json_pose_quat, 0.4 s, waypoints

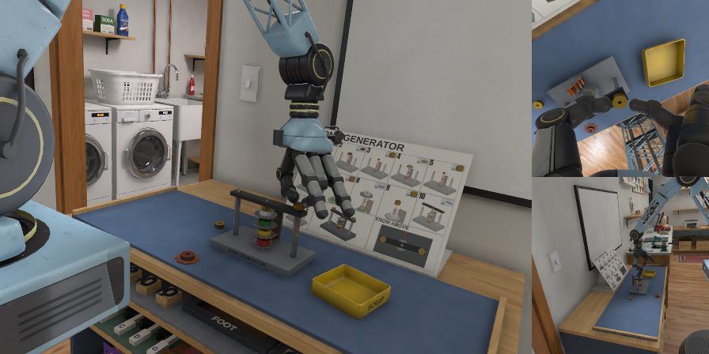R 615 -113 152, -7 -11 -99, -54 -83 13, 27, tips 0 -26 157, 30 122 160, 0 24 161, -30 124 157. Camera -99 -438 411, 84 48 -26, 52 -85 9
{"arm": {"position": [0.615, -0.113, 0.152], "rotation": [0.063, 0.957, -0.282, -0.016], "gripper": 0.027, "thumb": [0.000, -0.026, 0.157], "index": [0.030, 0.122, 0.160], "middle": [0.000, 0.024, 0.161], "ring": [-0.030, 0.124, 0.157]}}

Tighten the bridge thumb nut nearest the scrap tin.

{"arm": {"position": [0.614, -0.113, 0.152], "rotation": [0.066, 0.993, 0.094, 0.008], "gripper": 0.028, "thumb": [0.000, -0.027, 0.158], "index": [0.030, 0.126, 0.156], "middle": [0.000, 0.024, 0.160]}}
